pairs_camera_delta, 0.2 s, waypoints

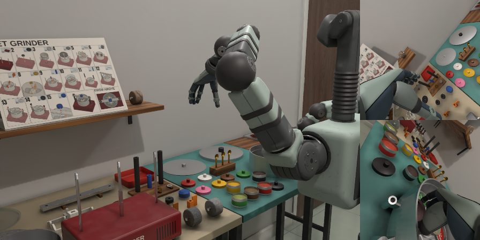R 430 196 1476, 2 97 23, -99 -1 12, 31, tips 12 9 104, 12 69 105, 5 37 53, -8 35 47. L 86 -57 1130, 2 97 22, 64 16 -75, 81, tips 13 10 103, 18 -89 104, 3 -89 105, -11 -90 102. Base. Camera 573, -2 -97 -23

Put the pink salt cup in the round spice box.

R: position x=+0 y=+2 z=+0 rotation rx=+0.0 ry=+0.4 rz=-0.1 grip=-14 thumb thumb_x=+1 thumb_y=+11 thumb_z=-1 index index_x=+2 index_y=-12 index_z=-1 middle middle_x=+0 middle_y=+0 middle_z=+0 ring ring_x=+0 ring_y=+0 ring_z=+0 | L: position x=-1 y=+0 z=-1
